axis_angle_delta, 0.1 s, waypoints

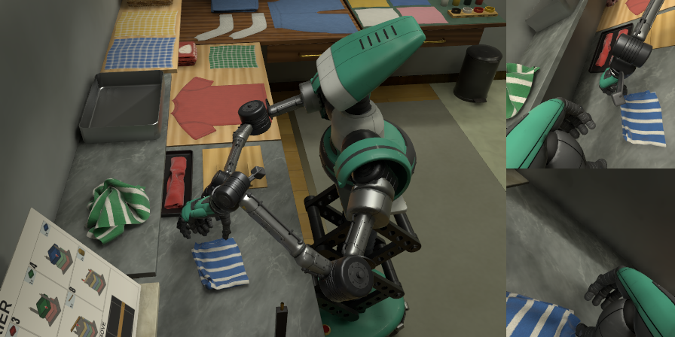R 548 119 96, -3 -1 -100, 100 -1 -3, 34, tips 15 22 124, 21 71 126, 4 71 125, -12 72 121, -28 74 109. L 476 295 309, -8 9 -99, -69 71 12, 45, tips 15 -17 124, 21 -77 125, 4 -77 125, -13 -77 122, -28 -79 110. Base. Camera 440 1083 1210, -6 -75 -66, -100 8 0

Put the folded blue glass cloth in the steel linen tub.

right position: -0.5 5.5 -2.5; rotation: -0.01 0.03 1.00 10.7; gripper: 3.9; thumb: 0.0 -0.2 0.0; index: 0.0 0.2 0.0; middle: 0.0 0.2 0.0; ring: 0.0 0.4 0.0; little: 0.0 0.2 0.0
left position: 0.1 -0.1 0.0; gripper: 4.5; thumb: 0.0 0.0 0.0; index: 0.0 0.0 0.0; middle: 0.0 0.2 0.0; ring: 0.0 0.0 0.0; little: 0.0 0.0 0.0
base: 0.0 0.0 0.0
